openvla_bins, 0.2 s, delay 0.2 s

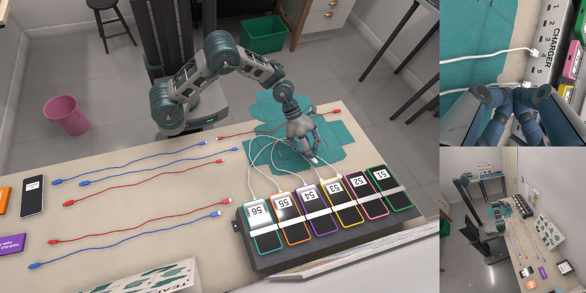R 347 25 895, 46 85 27, -26 42 -87, 0, tips 0 -9 158, 9 0 158, 0 9 159, -9 0 159. Base. Camera 1668, 2 -50 -86

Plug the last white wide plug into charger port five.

141 139 128 129 139 148 0 128 128 128 128 128 128 128 128 128 128 128 128 128 128 128
